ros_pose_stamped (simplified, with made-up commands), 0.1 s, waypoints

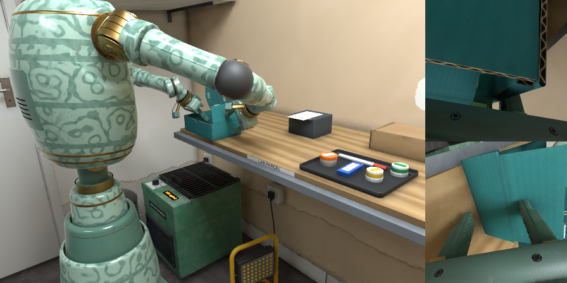R 462 -209 84, 12 83 -55, 7 54 84, 60. L 529 29 53, 67 -10 -74, 15 99 1, 9. Base. Camera -337 -1040 396, 61 73 -31, 75 -66 -5
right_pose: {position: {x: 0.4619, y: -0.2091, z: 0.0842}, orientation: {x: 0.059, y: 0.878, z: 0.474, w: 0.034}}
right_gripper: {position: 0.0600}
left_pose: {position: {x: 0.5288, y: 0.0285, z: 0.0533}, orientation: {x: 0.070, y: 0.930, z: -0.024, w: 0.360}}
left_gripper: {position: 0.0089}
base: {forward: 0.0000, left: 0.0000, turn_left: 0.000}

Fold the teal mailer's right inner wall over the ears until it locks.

right_pose: {position: {x: 0.4695, y: -0.1732, z: 0.0902}, orientation: {x: 0.061, y: 0.904, z: 0.423, w: 0.031}}
right_gripper: {position: 0.0626}
left_pose: {position: {x: 0.5289, y: 0.0286, z: 0.0494}, orientation: {x: 0.069, y: 0.931, z: -0.023, w: 0.357}}
left_gripper: {position: 0.0009}
base: {forward: 0.0000, left: -0.0002, turn_left: -0.001}
